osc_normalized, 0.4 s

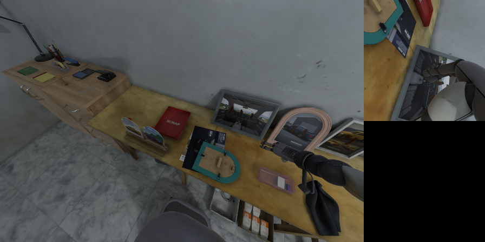R 498 -239 159, 46 -9 -88, 33 94 8, 81, tips 13 -11 103, 20 89 104, 5 90 105, -9 33 57. Base. Head 25 51. Camera 119 30 672, 56 27 -78, 43 -90 0

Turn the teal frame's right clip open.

[-0.193, 0.277, -0.016, 0.002, 0.208, 0.131, -0.40, 0.001, 0.100, 0.008, 0.002, -0.112, 0.006, -0.001, -0.101, 0.000, 0.000, 0.003, -0.010, 0.000, 0.000, 0.000, 0.000, 0.000]
